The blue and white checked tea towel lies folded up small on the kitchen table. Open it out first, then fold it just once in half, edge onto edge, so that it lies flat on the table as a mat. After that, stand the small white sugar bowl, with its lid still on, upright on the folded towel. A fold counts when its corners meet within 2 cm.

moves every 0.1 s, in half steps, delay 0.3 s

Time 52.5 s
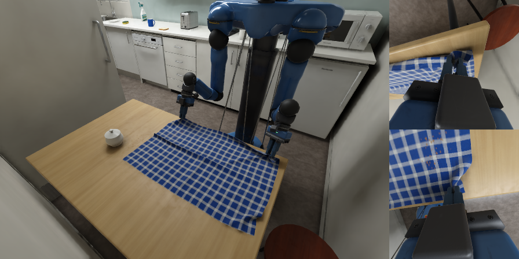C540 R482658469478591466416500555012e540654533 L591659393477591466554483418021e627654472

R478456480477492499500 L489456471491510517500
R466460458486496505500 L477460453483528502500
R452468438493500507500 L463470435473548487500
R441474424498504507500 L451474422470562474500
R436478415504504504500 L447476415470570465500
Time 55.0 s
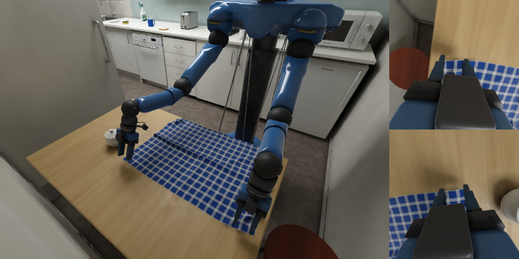C540 R420656388477590463415500553044e486609470 L541656311476590463416499554044e592613403

hold
L500500500
hold
hold
R497522497500508500500 L501510499499490499500
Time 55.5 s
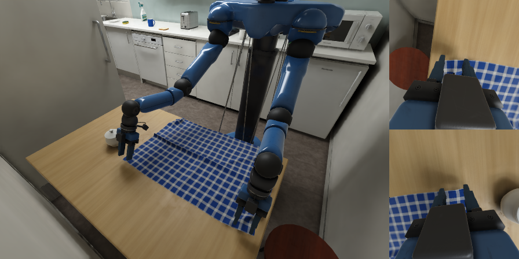C540 R420656388477590463415500553044e486609470 L542656311476590463416499554044e592613403

R496544496500514500500 L503522497501480499500
R497540497500512500500 L504528499500476500500
R499522499 L506526497500478500500
R500508500 L504522499500486500500
L501516499
hold
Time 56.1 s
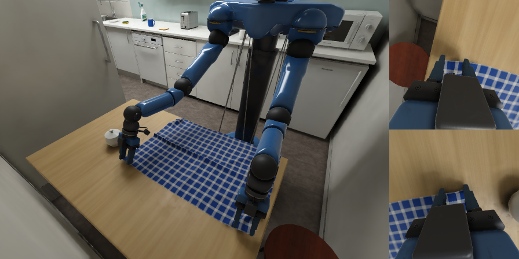C540 R419663387474590465419500559044e486608469 L542660310481590460410500543044e591613404

hold
R500502500
L501506501
R500502500500500500490 L501506501500500500490
R504502496500500500490 L494506503500500500490
R510502493500500500490 L489504505501500499490
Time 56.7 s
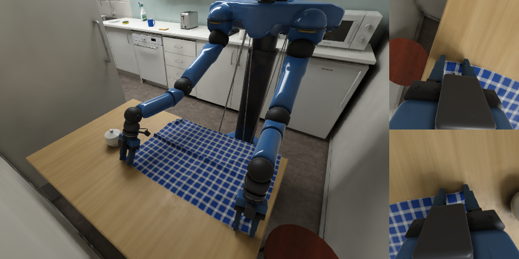C540 R420663387474590465420500560044e486608469 L543663310483590459407500537044e591613404

R513504490500500500490 L487504507
R512504492500500500490 L487504507
R510502493501500499490 L489504505500502500490
R507502493501500499490 L490504504500502500490
R506504494500500500491 L494504503501500501490
